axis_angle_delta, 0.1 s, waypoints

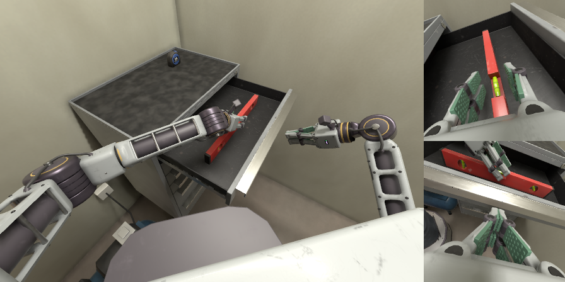R 453 -405 920, 56 55 -62, 70 -71 1, 0. L 611 -240 907, 58 -59 -57, -71 -70 0, 50. Camera 101 -20 1396, 64 -14 -76, -22 -98 0

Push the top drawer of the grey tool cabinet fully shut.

right position: 0.2 1.7 -0.4
left position: -2.2 2.6 7.9; rotation: -0.35 0.93 -0.11 0.2; gripper: 11.2
